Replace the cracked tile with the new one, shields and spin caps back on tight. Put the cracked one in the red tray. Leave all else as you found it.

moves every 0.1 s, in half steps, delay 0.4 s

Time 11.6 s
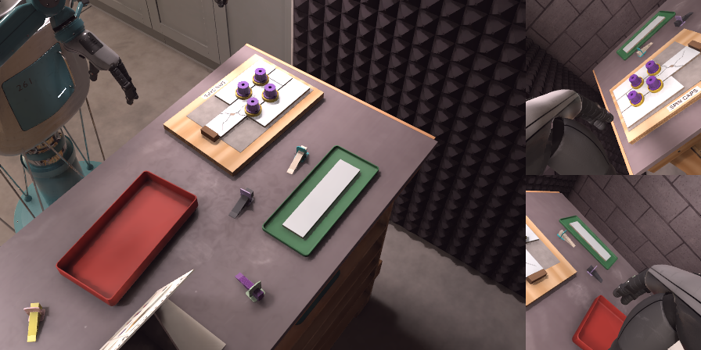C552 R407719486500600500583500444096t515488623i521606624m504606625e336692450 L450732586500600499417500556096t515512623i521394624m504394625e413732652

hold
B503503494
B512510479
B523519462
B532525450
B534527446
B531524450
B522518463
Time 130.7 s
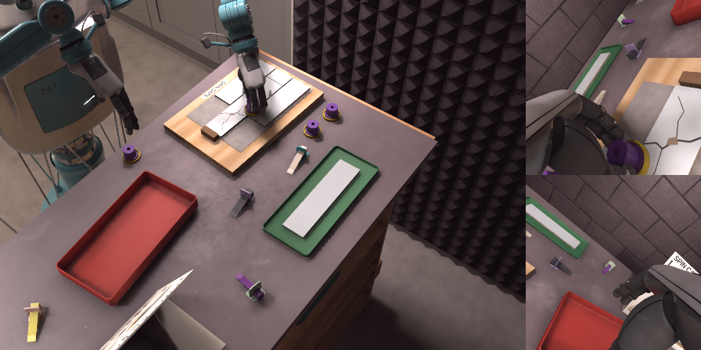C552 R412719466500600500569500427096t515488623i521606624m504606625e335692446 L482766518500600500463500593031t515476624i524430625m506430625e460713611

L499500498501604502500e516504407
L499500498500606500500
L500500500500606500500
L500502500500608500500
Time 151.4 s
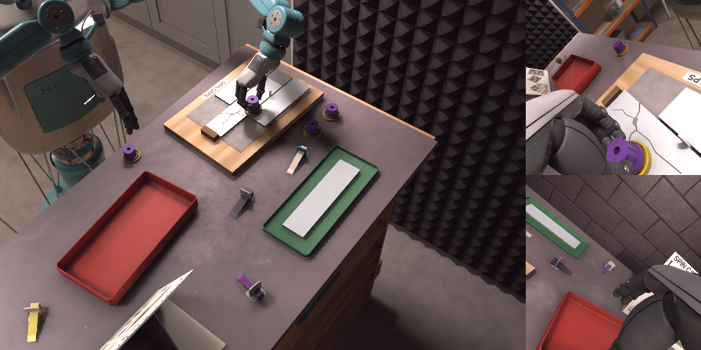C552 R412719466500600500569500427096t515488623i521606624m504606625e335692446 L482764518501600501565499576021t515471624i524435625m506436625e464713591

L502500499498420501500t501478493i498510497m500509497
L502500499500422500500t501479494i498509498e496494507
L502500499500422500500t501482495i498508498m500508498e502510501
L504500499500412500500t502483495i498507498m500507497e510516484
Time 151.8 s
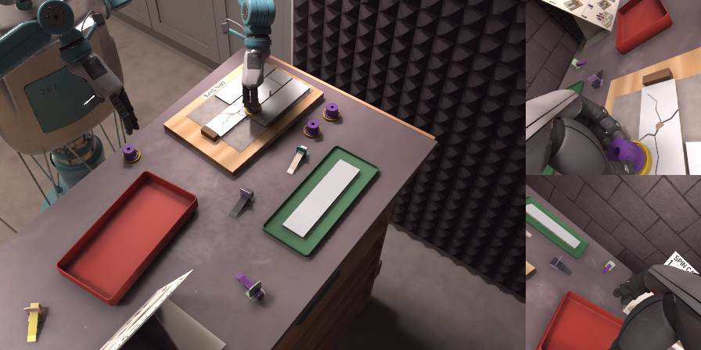C552 R412719466500600500569500427096t515488623i521606624m504606625e335692446 L482764518500600501491499600020t515472624i525437625m506437625e460709610

L504500499500402500500t502485496i498506498m500506498
L502500499499396498500t502486497i499505499
L501500498499394498500t502487496m500505498
L501500498502394499500e504464405
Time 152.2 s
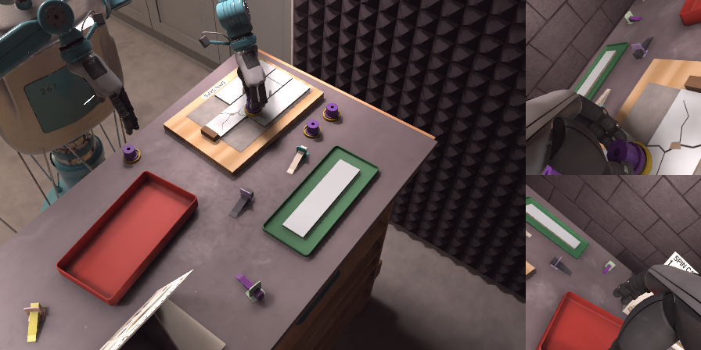C552 R412719466500600500569500427096t515488623i521606624m504606625e335692446 L482764518499600500444499583021t514472624i524437625m506437625e459709611

L502500499502394499500t502487497i499504499
L502500499502394499500t502486496e493474400
L500500500502396499500t502483496i499506498m499506498
L500500500502396499500t503482495i499507497e486494406
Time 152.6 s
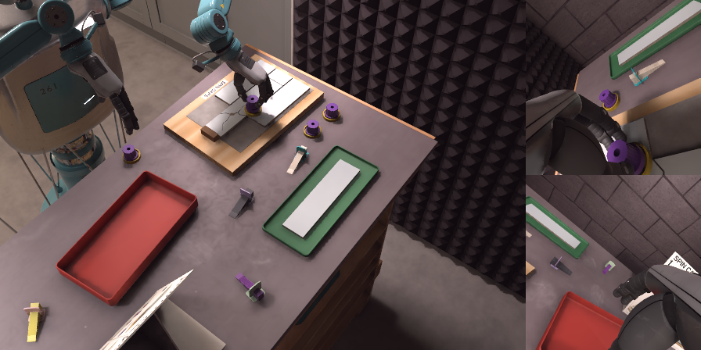C552 R412719466500600500569500427096t515488623i521606624m504606625e335692446 L482764518499600499401499512021t514473624i524437626m507437625e462705594

L500500500502394501500m500507497
Re500500500 L500498500502394501500e479500418
L500500500502396501500i498508498m500508497e473498427
L499498498502426499500t502480494i498509498m499509497e482496449
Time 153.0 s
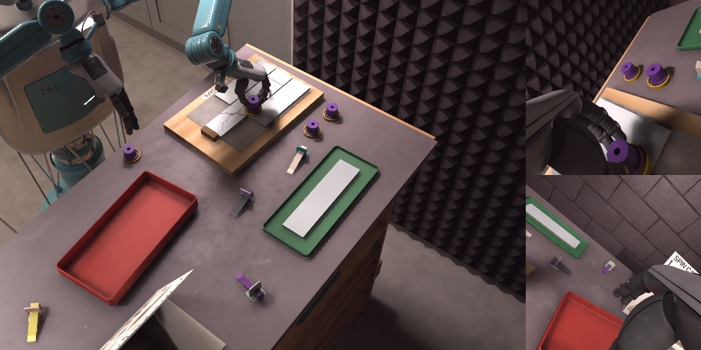C552 R412719466500600500569500427096t515488623i521606624m504606625e335692446 L482764518500600499415500447021t514472624i524436626m506436625e461702579

L499498498500468500500
L499498498500492500500t502481494
L500500500t502483495
Lt502485496i499508497m500508497
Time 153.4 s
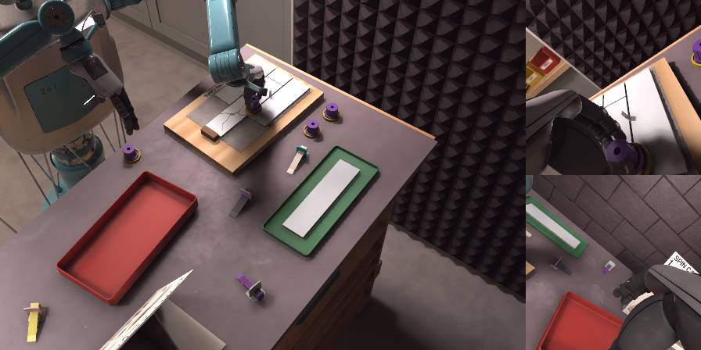C552 R412719466500600500569500427096t515488623i521606624m504606625e335692447 L482764518500600500474500404021t515472624i524436625m506436625e457702562

L500502500498504501500t501493499i499504499m500504499
L500502500498508501500t499500500i500499500m500499500
L500502500500516500500t500501500
L499502498500528500500t500501500i500498500m500498500
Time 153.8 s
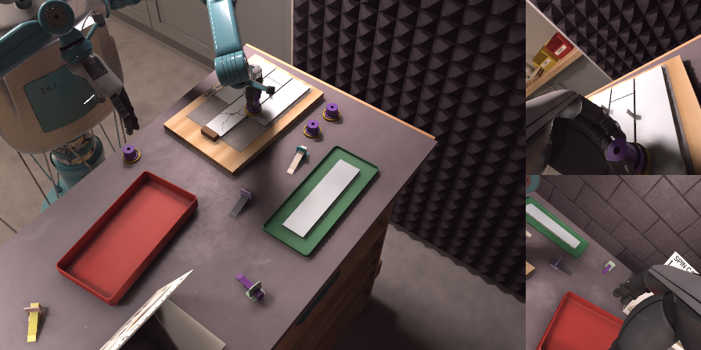C552 R412719466500600500569500427096t515488623i521606624m504606625e335691446 L482763518500600500481501402021t515471624i524436626m506436625e455702559

L500502500500550500500t500502500i500498500m500498500e503482524
L502500499500570500500t500503500i500496500m500496500
L500500500500580500500t500503500m500496500
L500500500500584500500i500497500
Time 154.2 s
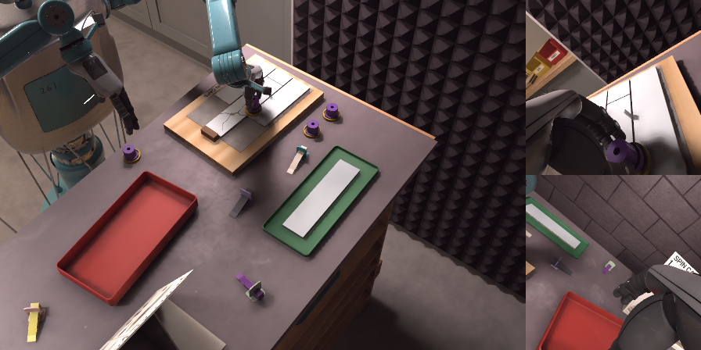C552 R412719466500600500569500427096t515488623i521606624m504606625e335691446 L482764518500600500469500405025t514473624i524434626m506434626e456702561

L500500500500584500500t501501500e508486569
L500500500500582500500
L500500500500558500500m501500500
L501498502500526500500
